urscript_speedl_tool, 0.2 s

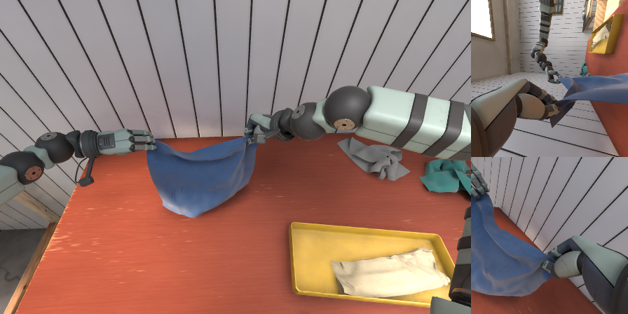R 34 427 409, -36 93 1, -30 -13 95, 0, tips 12 38 103, 19 43 106, 3 38 106, -11 38 102. L -217 430 396, 62 58 53, -77 57 27, 0, tips 14 -33 105, 18 -45 106, 3 -39 105, -11 -39 103. Base. Head -3 50. Camera 1531, 0 77 64, 100 0 0

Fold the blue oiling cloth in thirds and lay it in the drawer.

speedl(in_tool([0.052, -0.022, -0.120, -0.09, 0.02, -0.03]), a=5) # right
rq_move(255) # right
set_thumb([0.000, 0.000, 0.000]) # right
set_index([0.000, 0.000, 0.000]) # right
set_middle([0.000, 0.000, 0.000]) # right
set_ring([0.000, 0.000, 0.000]) # right
speedl(in_tool([-0.045, -0.093, -0.098, 0.24, -0.04, 0.22]), a=5) # left
rq_move(255) # left
set_thumb([0.000, 0.000, 0.000]) # left
set_index([0.000, 0.000, 0.000]) # left
set_middle([0.000, 0.000, 0.000]) # left
set_ring([0.000, 0.000, 0.000]) # left
set_base([0.000, 0.000, 0.00])
set_head([0.00, 0.00])
